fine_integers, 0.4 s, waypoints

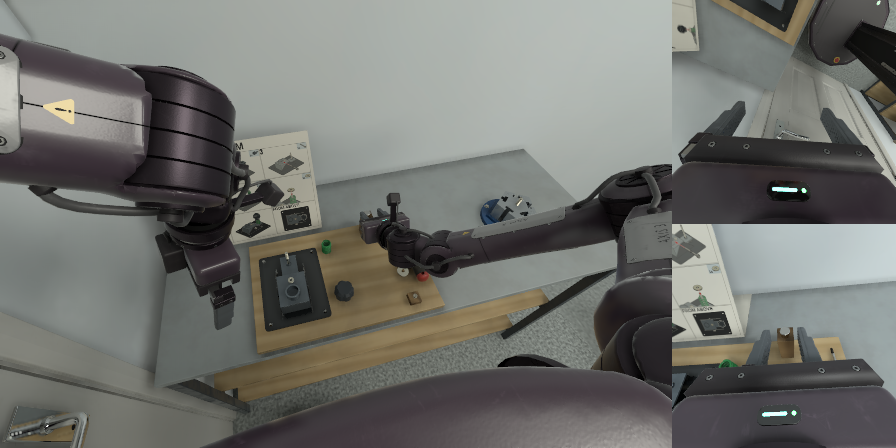R 575 -258 145, 86 -4 -50, -4 -100 0, 38. L 354 100 373, -2 28 -96, -95 -30 -6, 110. Base. Head -17 52. Camera 127 -23 751, 58 -17 -79, -29 -96 0
57514,-25816,14481,27014,-571,15540,3786,35352,10034,37295,-23539,17114,2774,11000,0,0,0,-2905,9126

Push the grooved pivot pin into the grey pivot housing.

60146,-25823,12031,26987,-616,15692,3786,35390,10048,37280,-23540,17117,2773,11000,0,3,2,-2899,9125
